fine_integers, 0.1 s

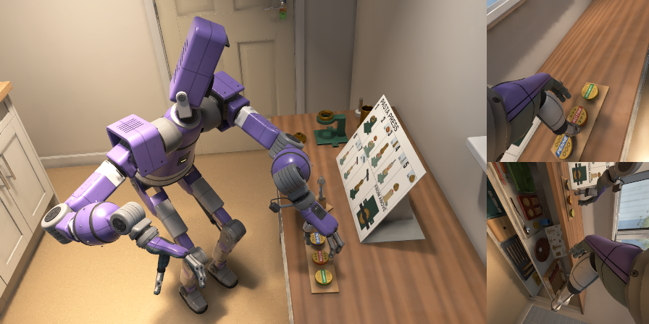R 537 -369 103, 57 -40 -72, 57 82 0, 96, tips 15 -12 123, 21 106 124, 4 106 125, -13 107 122. L 700 1 70, 0 1 -100, -98 -19 0, 59, tips 15 -10 124, 24 -84 126, 6 -84 125, -10 -40 66. Base. Camera 1200 -644 1014, -62 50 -61, 68 73 -9
53698,-36868,10277,7188,22803,-2880,9600,1499,-1205,12306,2111,10565,12424,395,10633,12532,-1255,10669,12163,69992,59,7008,-24218,19935,54,5936,1536,-959,12426,2360,-8390,12564,603,-8399,12511,-978,-4020,6605,0,0,0

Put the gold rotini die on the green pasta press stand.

53689,-36889,10311,7187,22802,-2880,9600,1492,-1200,12307,2112,10562,12425,393,10631,12533,-1256,10666,12164,69990,64,6669,-24216,19937,56,5973,1546,-935,12425,2357,-8408,12564,600,-8345,12523,-978,-3992,6625,0,0,0
